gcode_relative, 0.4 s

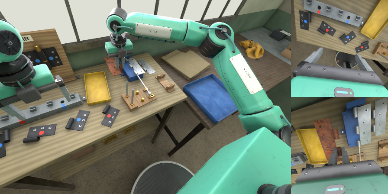R 699 -28 111, 0 -1 -100, -17 -98 1, 15. L 556 296 196, 0 0 -100, 0 -100 0, 110. Base. Camera 240 216 552, 42 -43 -80, -58 -80 12

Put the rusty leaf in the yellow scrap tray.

T1 G91 G1 X-5.3 Y85.9 Z-5.6 A-0.3 B-0.2 C-4.2 S0.0
